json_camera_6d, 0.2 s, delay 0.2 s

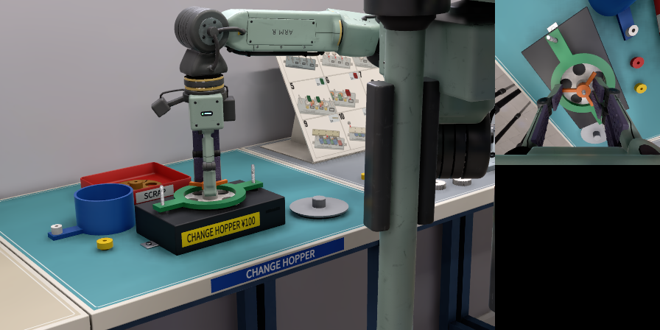R -64 24 1329, 3 96 28, -10 -28 96, 51. Base. Camera 479, -3 -96 -28
{"arm": {"position": [-0.064, 0.024, 1.329], "rotation": [-0.994, 0.059, -0.090, -0.103, -0.277, 0.955], "gripper": 0.051}, "base": [0.000, 0.000, 0.000]}

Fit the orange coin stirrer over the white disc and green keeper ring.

{"arm": {"position": [-0.064, 0.028, 1.330], "rotation": [-0.994, 0.059, -0.090, -0.103, -0.277, 0.955], "gripper": 0.042}, "base": [0.000, 0.000, 0.000]}
